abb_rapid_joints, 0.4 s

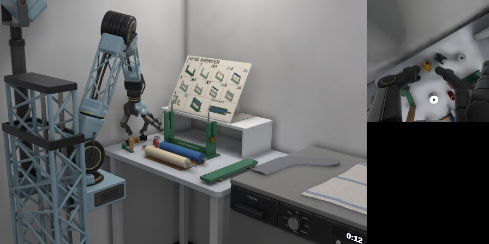R joints 6 20 40 118 -15 31 75, 592 310 64, 20 21 -96, 84 -55 5, 34, tips 0 -30 176, 30 125 156, 0 28 178, -30 125 157. Torso joints 289. Camera -938 -1503 754, 69 67 -26, 70 -72 0
MoveAbsJ [6.4,19.7,40.2,118.1,-15.2,31.3,75.1], vmax, fine, tool0;
g_MoveTo 34.5;
Set_thumb [0.0,-29.9,176.2];
Set_index [30.3,125.1,156.5];
Set_middle [0.0,27.8,178.2];
Set_ring [-30.3,124.5,157.2];
Set_torso [288.6];

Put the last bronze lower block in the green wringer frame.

MoveAbsJ [4.8,20.7,38.6,118.6,-16.6,29.7,76.7], vmax, fine, tool0;
g_MoveTo 34.7;
Set_thumb [0.0,-30.0,176.1];
Set_index [30.3,124.4,156.3];
Set_middle [0.0,28.0,178.1];
Set_ring [-30.3,124.9,157.0];
